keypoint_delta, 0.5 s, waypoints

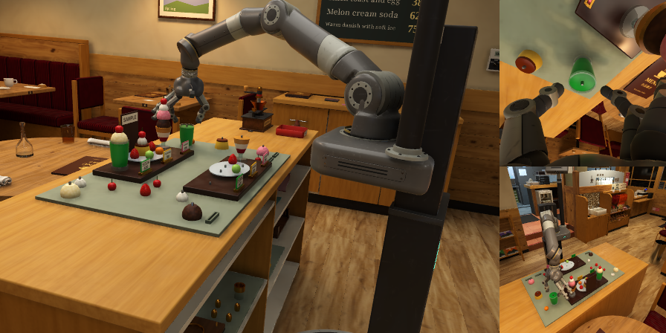R -225 312 1647, -6 97 25, -98 0 -22, 67, tips 0 -47 176, 30 124 157, 0 44 178, -30 125 157. Base. Camera 444, 2 29 96, 100 -7 0

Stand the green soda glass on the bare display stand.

R498537500490500499511501503t500505500i500500500m500495500r500499500 B500500500
